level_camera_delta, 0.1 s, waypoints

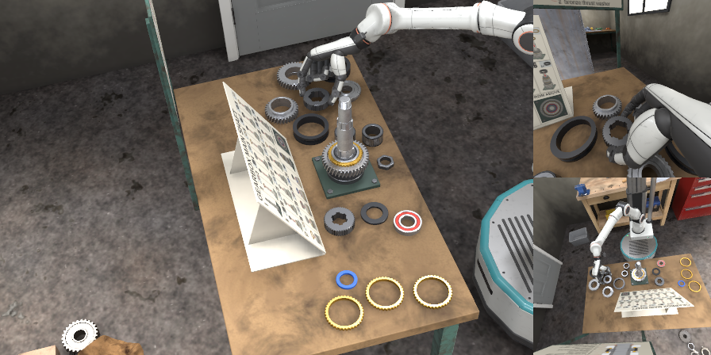R 23 1468 1602, -28 82 -50, -87 0 49, 48, tips 21 19 177, 21 112 178, 9 65 89, -14 61 80, -31 59 72. Camera 1510, -7 75 66, 100 9 0

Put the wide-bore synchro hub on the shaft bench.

R500510500500500501485t504536493i504463492m500500500r500500500l501500500
